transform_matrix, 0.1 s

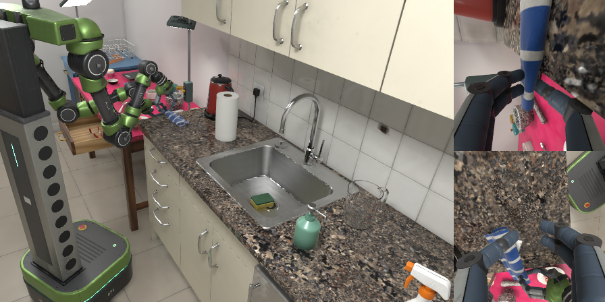R 450 -302 1044, 5 -1 -100, -81 59 -5, 29, tips 0 -24 145, 12 22 146, -12 22 146. L 627 -128 926, 81 -40 -42, -38 19 -91, 9, tips 0 12 145, 12 -15 148, -12 -14 148. Base. Camera -852 -1396 1774, 76 42 -50, 51 -86 5
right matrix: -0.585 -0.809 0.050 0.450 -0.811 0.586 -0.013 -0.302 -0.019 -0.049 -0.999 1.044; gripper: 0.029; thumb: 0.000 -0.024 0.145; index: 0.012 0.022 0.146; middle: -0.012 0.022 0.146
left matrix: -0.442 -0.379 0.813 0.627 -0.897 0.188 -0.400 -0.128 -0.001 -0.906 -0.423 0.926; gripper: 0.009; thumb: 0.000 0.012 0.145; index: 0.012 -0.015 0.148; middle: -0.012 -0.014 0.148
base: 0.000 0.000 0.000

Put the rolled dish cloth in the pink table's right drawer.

right matrix: -0.585 -0.809 0.050 0.450 -0.811 0.585 -0.014 -0.302 -0.018 -0.049 -0.999 1.044; index: 0.012 0.023 0.146; middle: -0.012 0.023 0.146
left matrix: -0.443 -0.382 0.811 0.627 -0.897 0.191 -0.399 -0.128 -0.003 -0.904 -0.427 0.933; gripper: 0.000; thumb: 0.000 -0.004 0.138; index: 0.012 0.003 0.141; middle: -0.012 0.001 0.141
